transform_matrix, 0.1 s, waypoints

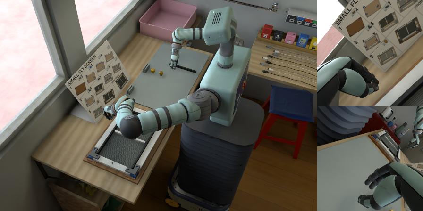R 382 -321 81, -1 0 -100, -4 100 1, 24, tips 12 21 104, 18 58 106, 3 58 105. L 518 250 127, 9 0 -100, -100 1 -9, 0, tips 12 -35 104, 18 -42 105, 4 -41 105. Base. Camera -143 1077 1384, 28 -60 -75, -91 -42 0
right matrix: -0.999 -0.039 -0.006 0.382 -0.039 0.999 0.005 -0.321 0.006 0.005 -1.000 0.081; gripper: 0.024; thumb: 0.012 0.021 0.104; index: 0.018 0.058 0.106; middle: 0.003 0.058 0.105
left matrix: -0.008 -0.996 0.088 0.518 -1.000 0.007 -0.002 0.250 0.001 -0.088 -0.996 0.127; gripper: 0.000; thumb: 0.012 -0.035 0.104; index: 0.018 -0.042 0.105; middle: 0.004 -0.041 0.105
base: 0.000 0.000 0.000

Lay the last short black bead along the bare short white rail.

right matrix: -1.000 -0.016 -0.008 0.380 -0.016 1.000 -0.001 -0.382 0.008 -0.001 -1.000 0.077; gripper: 0.023; index: 0.017 0.058 0.106
left matrix: -0.007 -0.996 0.088 0.518 -1.000 0.007 -0.001 0.250 0.001 -0.088 -0.996 0.127; thumb: 0.013 -0.038 0.103; index: 0.018 -0.039 0.104; middle: 0.004 -0.040 0.105
